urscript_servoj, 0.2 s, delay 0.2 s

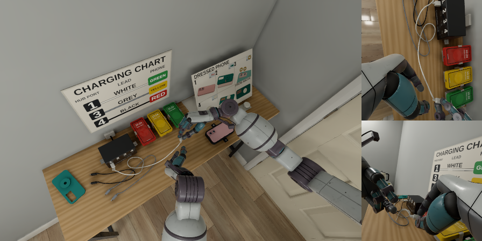R joints 44 23 -23 78 99 -62 -44, 752 -50 124, -5 69 -72, 55 62 56, 0, tips 22 44 153, 25 68 155, 9 56 79. L joints 32 18 -29 115 23 -85 150, 686 12 133, 57 -74 -35, -14 -51 85, 12, tips 22 -35 153, 23 -81 155, 9 -54 93. Torso joints 549. Base. Camera 481 244 926, 36 -36 -86, -58 -81 9
servoj([0.7666, 0.3972, -0.3957, 1.3590, 1.7245, -1.0740, -0.7656]) # right
rq_move(255) # right
set_thumb([0.022, 0.044, 0.153]) # right
set_index([0.025, 0.068, 0.155]) # right
set_middle([0.009, 0.056, 0.079]) # right
servoj([0.5648, 0.3175, -0.4980, 2.0044, 0.3991, -1.4839, 2.6159]) # left
rq_move(229) # left
set_thumb([0.022, -0.035, 0.153]) # left
set_index([0.023, -0.081, 0.155]) # left
set_middle([0.009, -0.054, 0.093]) # left
set_torso([0.549])
set_base([0.000, 0.000, 0.0000])

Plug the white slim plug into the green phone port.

servoj([0.7740, 0.3842, -0.3863, 1.3311, 1.7530, -1.1006, -0.8131]) # right
set_thumb([0.024, 0.050, 0.151]) # right
set_index([0.026, 0.062, 0.153]) # right
set_middle([0.009, 0.056, 0.080]) # right
servoj([0.5594, 0.3154, -0.4983, 1.9963, 0.3964, -1.4689, 2.6110]) # left
rq_move(228) # left
set_base([0.000, 0.000, 0.0001])
